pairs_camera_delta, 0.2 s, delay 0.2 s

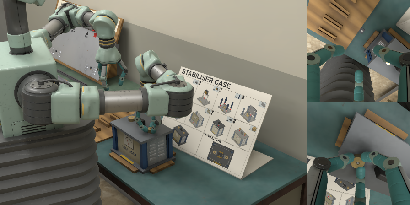R -12 89 1671, 2 91 41, -58 -32 75, 18, tips 0 -18 146, 15 4 146, -13 12 146. L -166 -73 1815, 3 91 41, 97 -13 19, 59, tips 0 38 147, 32 -19 146, -33 -18 147. Base. Camera 909, -3 -91 -41

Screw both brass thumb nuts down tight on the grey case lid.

R: position x=+2 y=-4 z=+0 rotation rx=+0.2 ry=+9.1 rz=+3.5 grip=-15 thumb thumb_x=+1 thumb_y=+20 thumb_z=-11 index index_x=-27 index_y=+2 index_z=-14 middle middle_x=+15 middle_y=-29 middle_z=-18 | L: position x=+0 y=+0 z=+0 rotation rx=+0.0 ry=+0.0 rz=-0.1 grip=+1 thumb thumb_x=+0 thumb_y=+1 thumb_z=+0 index index_x=+0 index_y=-1 index_z=+1 middle middle_x=-1 middle_y=+1 middle_z=+0 | base forward=+0 left=+0 turn_left=+0.0
